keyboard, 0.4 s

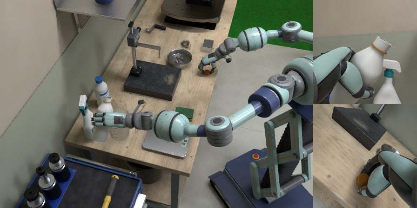R 265 1343 1370, 1 100 -1, -99 1 12, 28, tips 15 25 124, 24 68 126, 6 67 125, -10 43 56. L -273 1130 882, -68 57 46, 73 55 40, 45, tips 15 -12 123, 21 -71 124, 5 -74 124, -13 -79 121. Camera 1362, -2 76 64, 100 2 0

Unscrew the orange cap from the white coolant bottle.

R> f11 x15 L> x15
